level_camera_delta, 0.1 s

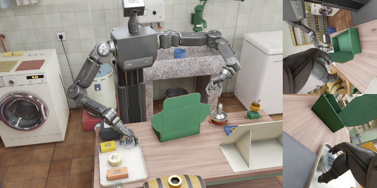R -113 982 1075, -2 97 -23, 100 0 -7, 74, tips 13 -4 104, 20 82 106, 5 83 105, -8 34 56, -18 33 50. L 379 750 1197, -14 69 -71, 95 -10 -28, 35, tips 13 -15 104, 20 -63 105, 5 -63 105, -8 -34 56, -17 -33 50. Base. Camera 1004, -2 52 85, 100 4 0

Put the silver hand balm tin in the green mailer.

R500501500500500500498t500503500i500498500m500498500r500500500l501500499 L500500500500500500501t500500500i500500500m500500500r500500500l500500500 B500500500
